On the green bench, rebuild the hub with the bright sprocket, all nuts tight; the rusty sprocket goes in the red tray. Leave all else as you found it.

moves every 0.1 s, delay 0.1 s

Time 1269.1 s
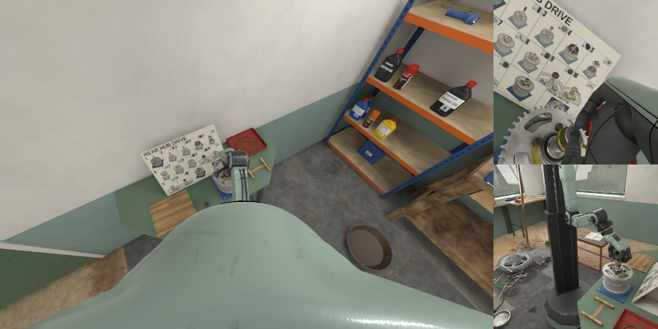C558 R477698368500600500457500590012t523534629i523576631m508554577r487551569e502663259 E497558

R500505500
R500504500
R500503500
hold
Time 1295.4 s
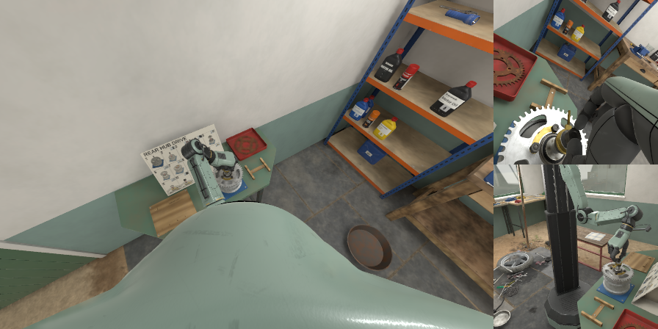C558 R477697367500600501596499527008t522537628i524573630m508554575r487552568e486657278 E497558

hold
R500500500500500500500
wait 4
R501501501499499500500t501504499i501495498
R500501501499498500500t500501500i500499500
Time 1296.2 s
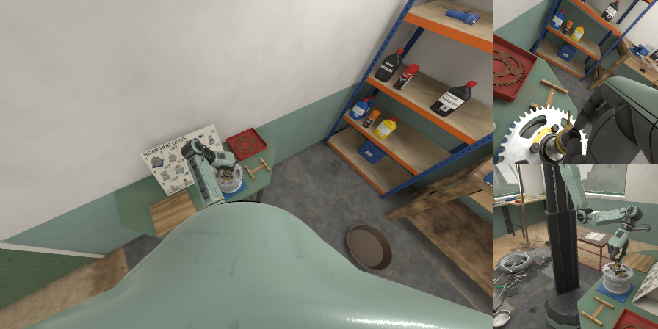C558 R477697366500600501596499527008t522537628i524573630m508554575r487552568e486657278 E497558

R500502501499497500500t500499500i500501500
R501502501499493500500
R501501501499479500500t500498500i500502500
R501501501500464500500t500498500
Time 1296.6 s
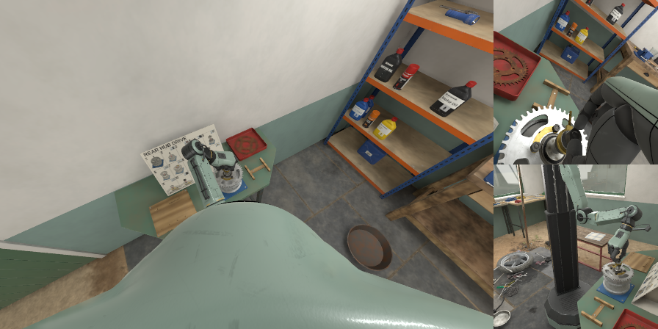C558 R477697367500600500593500537009t522536628i524574630m508554575r487552568e488658274 E497558

R502500500501459500500t500496500i499503500
R502500499501460500500
R501500500500462500500i500502500
R500500502500464501500t500501500i500502500m500499505r500498504
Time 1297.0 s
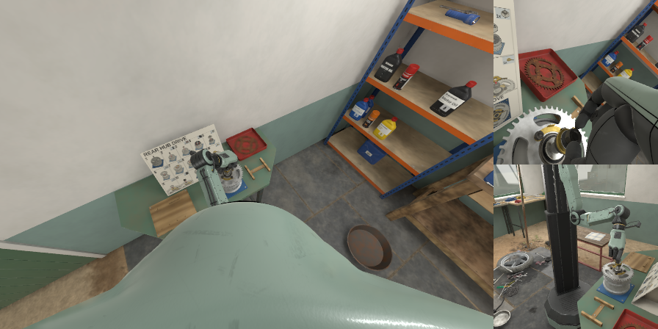C558 R478697367501600499556500583015t522532628i523577631m508554575r487552568e496662262 E497558

R500500502501466501500m500498509r500499506
R500500501501468500500t501502500m500498509r500499506
R500500500501469500500m500500507r500499506
R500499501500469501500m500500505r500498505
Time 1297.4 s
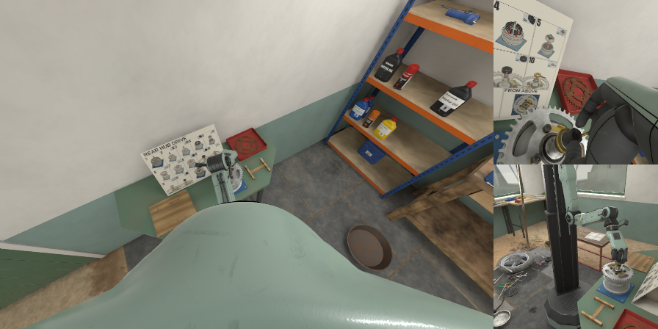C558 R478697368501600499509500600013t522533628i523578631m508552585r487550574e500663257 E497558

R500500501500469501500r500498504
R500500501500469501500m500500502
R500500501500469501500
R500499501500469500500r500500501
